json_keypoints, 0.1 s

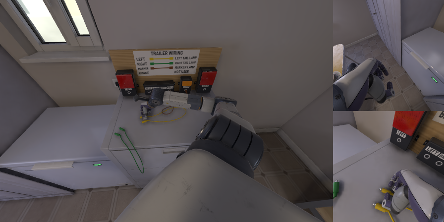R 509 -351 2, 4 40 -91, 86 -47 -17, 10, tips 18 29 107, 18 64 108, 6 44 74, -10 40 66, -21 39 59. L 474 348 173, 11 -38 -92, -81 -57 14, 10, tips 17 -29 107, 17 -65 108, 7 -44 74, -10 -40 66, -21 -39 60. Base. Head -53 46. Camera 99 -64 545, 42 -56 -72, -80 -60 0
{"right": {"points": [504.6, -399.3, 111.4, 496.8, -343.8, 4.3, 522.2, -357.8, -0.8], "thumb": [17.5, 29.4, 106.6], "index": [17.8, 64.4, 107.8], "middle": [6.2, 43.5, 74.4], "ring": [-9.7, 40.1, 65.6], "little": [-21.2, 39.2, 59.2]}, "left": {"points": [460.9, 393.9, 283.6, 461.9, 339.6, 175.6, 486.2, 356.9, 171.3], "thumb": [17.4, -29.2, 106.5], "index": [17.4, -65.0, 107.9], "middle": [6.6, -43.7, 73.6], "ring": [-9.8, -40.1, 66.0], "little": [-21.1, -38.8, 59.8]}, "base": [0.0, 0.0, 0.000], "head": [-0.923, 0.799]}

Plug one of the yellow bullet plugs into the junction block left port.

{"right": {"points": [498.9, -396.9, 108.4, 500.4, -346.1, -1.3, 526.5, -360.4, -3.5], "thumb": [17.6, 29.1, 106.5], "index": [17.4, 63.9, 108.0], "middle": [6.1, 43.4, 73.8], "ring": [-9.8, 40.2, 66.0], "little": [-20.8, 39.2, 59.9]}, "left": {"points": [460.2, 394.0, 283.8, 461.2, 339.7, 175.7, 485.6, 357.0, 171.5], "thumb": [16.7, -28.8, 106.7], "index": [17.6, -65.1, 107.8], "middle": [6.6, -43.7, 73.8], "ring": [-9.8, -40.1, 65.9], "little": [-20.8, -38.7, 59.8]}, "base": [0.0, 0.1, 0.000]}
